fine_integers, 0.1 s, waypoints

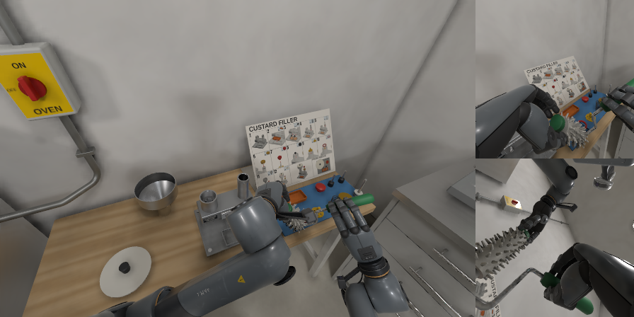R 510 -170 227, 93 35 15, -30 42 86, 19, tips 17 25 123, 25 60 125, 6 60 125, -14 61 121. L 477 -36 231, 26 -43 -86, -95 -26 -16, 37, tips 17 -20 123, 26 -73 124, 6 -74 124, -13 -40 66. Base. Camera 134 18 670, 75 16 -64, 21 -98 0
51007,-17005,22712,5137,14399,11459,1896,1710,2477,12347,2470,6030,12469,560,6015,12473,-1383,6103,12118,47671,-3630,23101,22418,-17907,7247,3750,1725,-1954,12306,2594,-7333,12443,560,-7374,12399,-1312,-4032,6640,0,0,0

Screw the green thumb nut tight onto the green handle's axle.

50987,-16977,22772,5120,14387,11459,524,2380,5871,11047,2372,4343,11842,560,4985,11995,-1490,5785,12014,47661,-3674,23007,22346,-18115,7227,2655,1725,-2704,12306,2544,-6583,12444,560,-6674,12399,-1323,-4008,6641,0,2,3
